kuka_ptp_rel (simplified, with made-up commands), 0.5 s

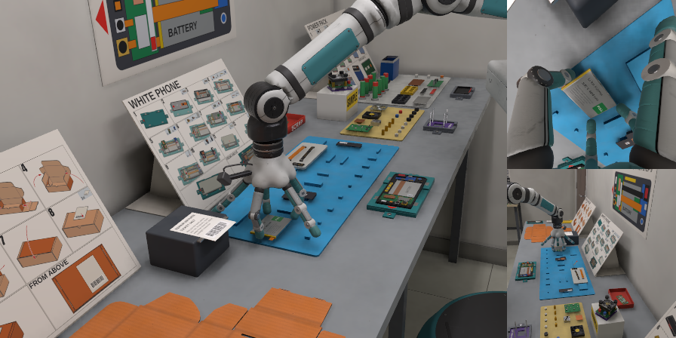R joints -31 66 55 0 59 139, 669 363 28, 0 0 -100, -32 -95 0, 90, tips 0 -53 147, 113 -37 129, 31 43 147, -32 43 146, -112 -36 130. Torso joints 705. Base. Camera 519 1361 576, 16 -90 -39, -99 -15 -6

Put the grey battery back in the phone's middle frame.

GRIP(73.4)
SET_thumb({thumb_x 0.0, thumb_y 7.0, thumb_z -1.8})
SET_index({index_x -3.7, index_y 1.3, index_z 3.7})
SET_middle({middle_x -2.4, middle_y -3.9, middle_z -0.9})
SET_ring({ring_x 3.6, ring_y -4.2, ring_z -0.9})
SET_little({little_x 2.1, little_y 0.9, little_z 1.7})
